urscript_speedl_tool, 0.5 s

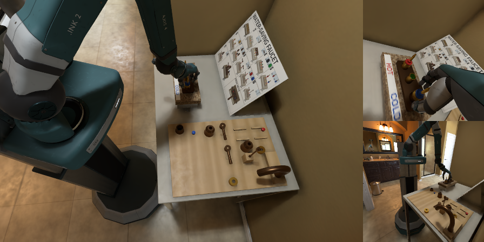R 42 646 541, 3 100 1, 75 -3 67, 42, tips 15 18 125, 24 76 126, 6 75 125. Base. Camera 772, 2 88 47, 100 -2 0

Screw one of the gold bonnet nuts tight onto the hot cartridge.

speedl(in_tool([-0.026, -0.005, -0.089, 0.01, 0.00, 0.06]), a=5)
rq_move(143)
set_thumb([0.000, 0.000, 0.000])
set_index([0.000, -0.002, 0.000])
set_middle([0.002, 0.000, 0.000])
set_base([0.000, 0.000, 0.000])
